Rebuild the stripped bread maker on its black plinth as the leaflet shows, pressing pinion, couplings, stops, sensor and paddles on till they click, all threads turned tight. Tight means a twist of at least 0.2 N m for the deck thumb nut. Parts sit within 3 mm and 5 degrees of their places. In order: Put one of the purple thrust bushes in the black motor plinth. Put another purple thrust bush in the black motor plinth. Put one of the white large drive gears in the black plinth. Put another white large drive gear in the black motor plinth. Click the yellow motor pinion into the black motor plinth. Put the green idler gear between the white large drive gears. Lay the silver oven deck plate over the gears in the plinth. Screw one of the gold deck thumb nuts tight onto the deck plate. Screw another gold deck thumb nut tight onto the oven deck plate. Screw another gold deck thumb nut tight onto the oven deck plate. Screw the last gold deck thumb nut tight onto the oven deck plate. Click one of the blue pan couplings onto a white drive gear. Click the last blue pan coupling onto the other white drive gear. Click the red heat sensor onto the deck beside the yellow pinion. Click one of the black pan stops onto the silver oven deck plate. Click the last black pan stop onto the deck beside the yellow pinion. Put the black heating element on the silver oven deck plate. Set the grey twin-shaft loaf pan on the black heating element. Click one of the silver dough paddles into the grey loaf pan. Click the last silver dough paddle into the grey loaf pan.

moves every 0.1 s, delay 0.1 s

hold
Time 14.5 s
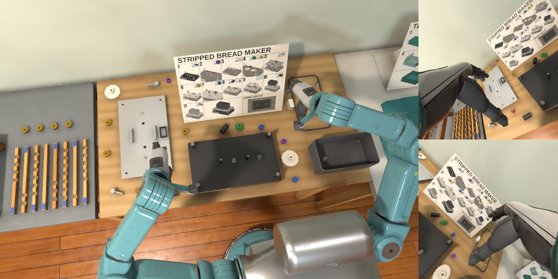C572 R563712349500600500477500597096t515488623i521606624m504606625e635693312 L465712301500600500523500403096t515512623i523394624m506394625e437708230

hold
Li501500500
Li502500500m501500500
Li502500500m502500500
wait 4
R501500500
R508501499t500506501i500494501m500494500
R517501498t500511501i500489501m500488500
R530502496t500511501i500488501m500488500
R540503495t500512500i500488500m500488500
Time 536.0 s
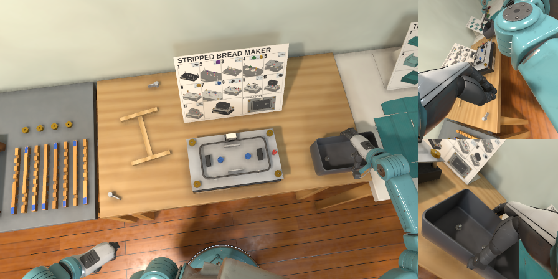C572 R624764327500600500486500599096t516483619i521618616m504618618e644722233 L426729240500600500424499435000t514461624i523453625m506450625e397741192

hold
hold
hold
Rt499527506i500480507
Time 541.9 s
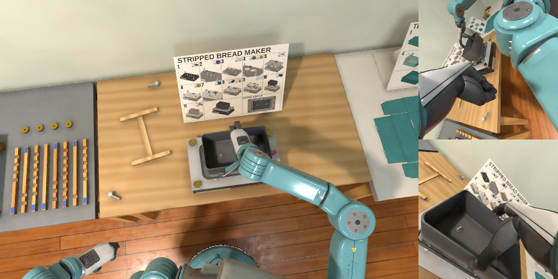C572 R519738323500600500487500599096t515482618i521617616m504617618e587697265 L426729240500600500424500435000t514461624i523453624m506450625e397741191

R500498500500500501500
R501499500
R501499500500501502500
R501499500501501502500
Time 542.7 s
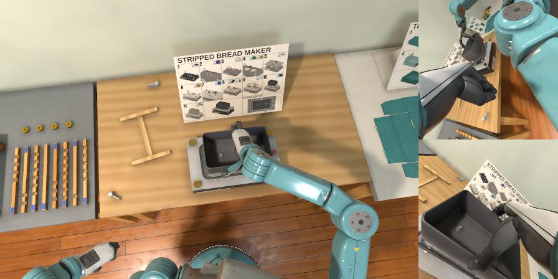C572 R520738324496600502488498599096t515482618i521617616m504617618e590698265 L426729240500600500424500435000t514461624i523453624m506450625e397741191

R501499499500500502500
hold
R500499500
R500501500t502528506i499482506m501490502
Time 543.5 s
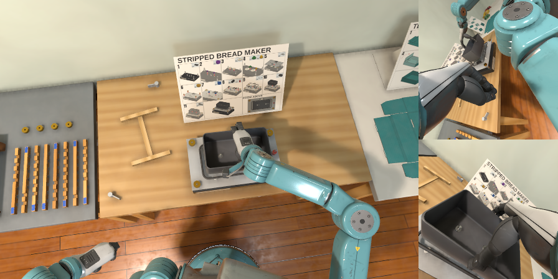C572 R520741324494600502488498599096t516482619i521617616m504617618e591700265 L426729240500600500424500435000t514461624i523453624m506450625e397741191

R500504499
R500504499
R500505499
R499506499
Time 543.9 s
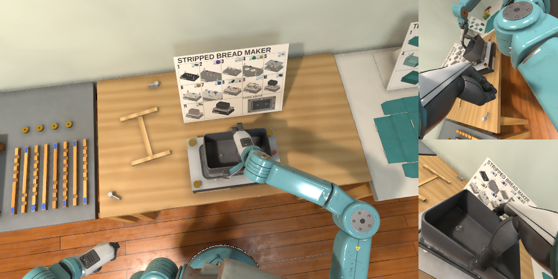C572 R521742324494600502488497599096t514482618i520617616m504617618e592701265 L426729240499600500424499435000t514461624i523453624m506450625e397741191

R498506499
R497507499
R496508498
R499498500500500500500t506529507m501490502
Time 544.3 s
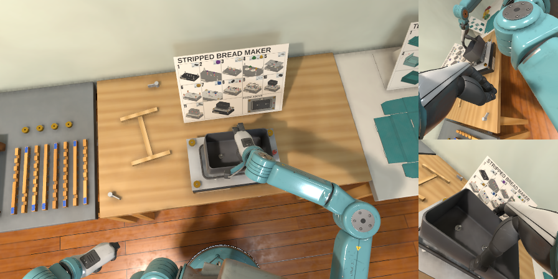C572 R522743324494600502489497599096t512482618i519617616m504617618e593702265 L426729240499600500424499435000t514461624i523453624m506450625e397741191

hold
hold
hold
hold
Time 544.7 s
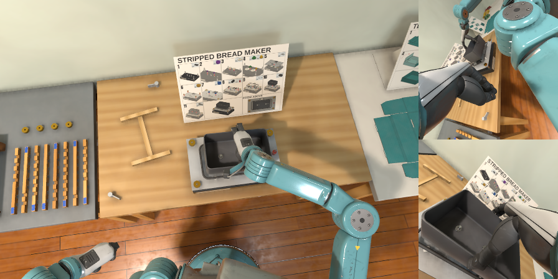C572 R521743324494600501488498599096t517482619i521617616m504617618e592702265 L426729240500600500424500435000t514461624i523453624m506450625e397741191

Rt500529506m500490502
hold
R500499500
R500501500
R500503500
R500503500
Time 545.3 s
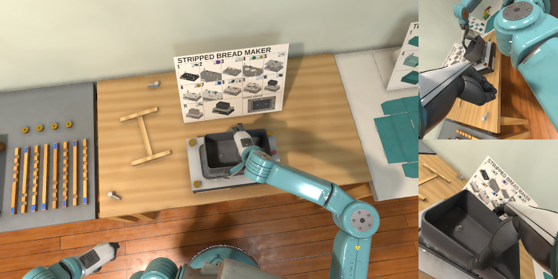C572 R521744324494600502488498599096t516482619i521617616m504617618e592702265 L426729240500600500424500435000t514461624i523453624m506450625e397741191

R500503500
R500502500
R500501500 Lt500497499
hold
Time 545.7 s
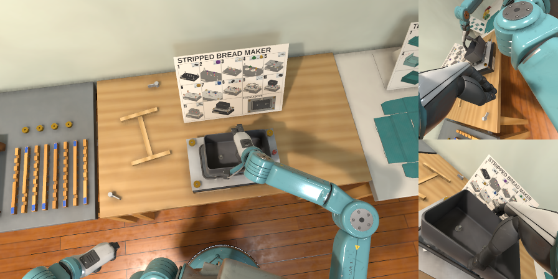C572 R521745324494600502488498599096t516482619i521617616m504617618e593703266 L426729240500600500424500435000t514461624i523453624m506450625e397741191

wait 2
R501500501
R501501501
hold
R501502501
Rt499529506i499482506
hold
R502501501
Lt501496499
hold
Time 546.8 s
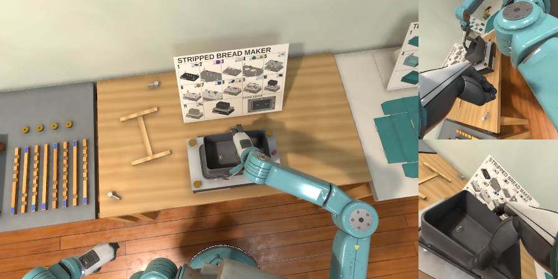C572 R521746324494600502488497599096t517482619i521617616m505617618e592703266 L426729240500600500424500435000t514460624i523453624m506450625e397741191

hold
R500498500500500500500
hold
hold
R501499500
R500498500
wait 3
R500500500t499523506i500487505m500493502
Rt499507503i500496502m500498501
Rt500499500i500501500m500501500
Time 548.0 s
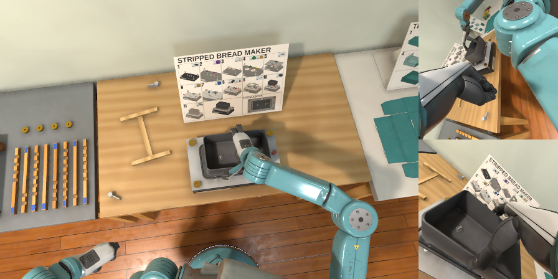C572 R520746324494600502488497599096t516481619i521618616m504617618e592703266 L426729240500600500424500435000t514460624i523453624m506450625e397741191

Rt500499499i500501499m500501499
Rt503499499i500501498m500502498
Rt500499499i500502498m500502498
Rt500495497i500506495m500506495
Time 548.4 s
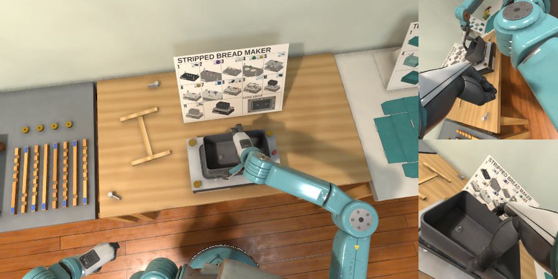C572 R520745324494600502488497599096t517478617i521620614m504620616e592703266 L426729240500600500424500435000t514460624i523453624m506450625e397741191

Rt498486487i500509493m500510492
Rt498486488i500508494
Rt498492492
Rt500497497m500502498
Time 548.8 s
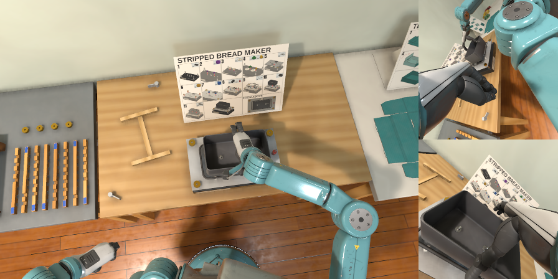C572 R520746324494600502488497599096t515464606i521629607m504630608e592703266 L426729240500600500424500435000t514460624i523453624m506450625e397741191

hold
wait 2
R502494500 L497505506500498500500t501498499i502494502m500499500
R505487500500500499500 L494511513500495500500t500506500i502489502m500492501
R516483496 L489520523500492500500t500513501i502482502m501484501
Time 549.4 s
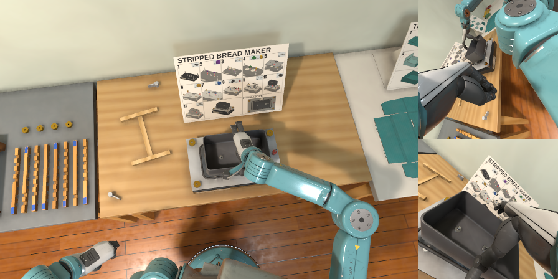C572 R521743324494600502488497599096t515464606i521629607m504630608e593702265 L425731243500600500426499432000t514461623i524450626m507448625e397742191

R529483490 L485527531500489500500t500516501i501481501m500483501
R541490486499500499500 L483531536501486500500i500485500m500488500
R547499483e543498484 L482532538501485500500t501505500i499492499
R549504482e546501480 L482533539501485501500i499498499
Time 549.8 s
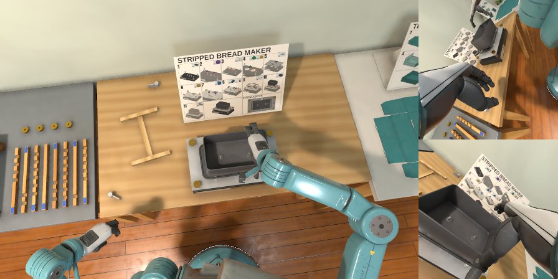C572 R537739318496600502488498599096t515464606i521629607m504630608e607700260 L418744257501600499440500420030t514476624i525431627m507431626e399747191

R550505482e546504477 L481533540501485501500t501500500e500507507
R551505482499500499500 L481534540501485501500i500500499e499506508
R550505482 L481534540501485501500e498506508
R550505482499500498500 L481534539501485501500e497504510
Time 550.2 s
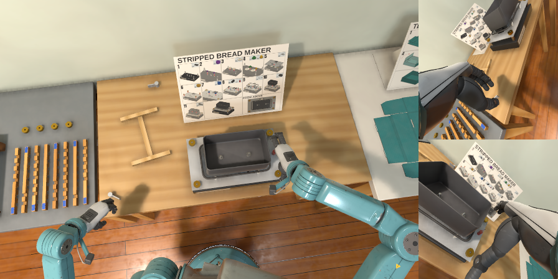C572 R558741310496600502488498599096t515464606i521629607m504630608e626702249 L410758274500600499458499409030t515476624i524431625m507431625e398749195

R550505482 L481533539501485500500
R550505482 L482532538501486500500
R550505482499500499500 L484530535501487501500
R550504482 L489525524501490501500e497502511
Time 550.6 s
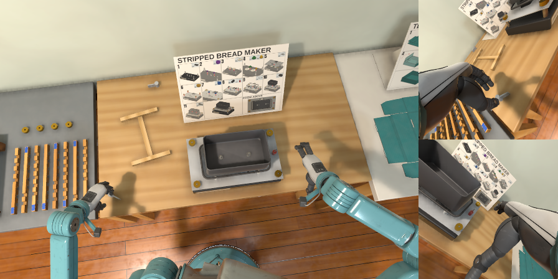C572 R579743302498600501488498599096t515464606i521629607m504630608e641707234 L403772289501600499477499403030t515476624i524431625m507431625e396749200

R549504482499500499500 L494519513e501507503
R547504483 L497510505501498500500e501503500
R543504484499501499500 Le501502499
R533503488
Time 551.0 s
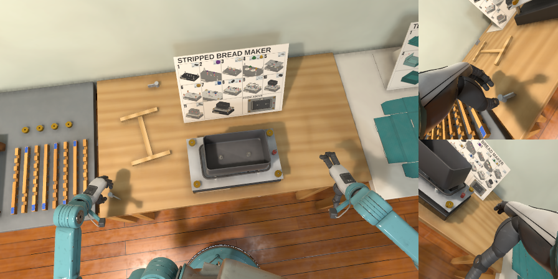C572 R599745295499600501488499599096t515464606i521629607m504630608e650712217 L401777293501600500482500402030t515476624i524431625m507431625e396750202

R522502492499500498500
R511501496
hold
R500500500500500500500
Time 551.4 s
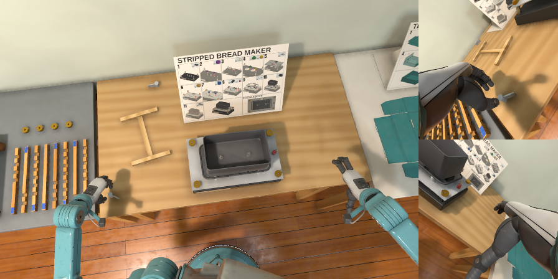C572 R605745293500600500488500599096t515464606i521629607m504630608e652713212 L401777293500600500482500402030t515476624i524431625m507431625e396750202

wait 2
L500508500
L500516500
L500522500500500501500
L500524500
